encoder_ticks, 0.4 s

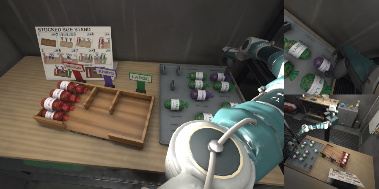R joints 88 117 -109 51 111 -38 -13, 84 -859 912, -2 0 -100, 51 -86 -1, 41, tips 15 8 124, 15 85 125, 6 43 74, -10 40 66, -21 39 59. Torso joints 693. Base. Head -55 48. Camera 94 -72 1413, 38 -54 -75, -82 -57 0
3048,3377,809,2627,3316,1611,1898,41,15,8,124,15,85,125,6,43,74,-10,40,66,-21,39,59,693,0,0,2048,1422,2594

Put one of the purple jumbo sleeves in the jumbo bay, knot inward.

3139,3358,696,2588,3339,1648,1870,41,15,9,124,15,85,125,6,43,74,-10,40,66,-21,40,59,693,0,0,2048,1423,2594
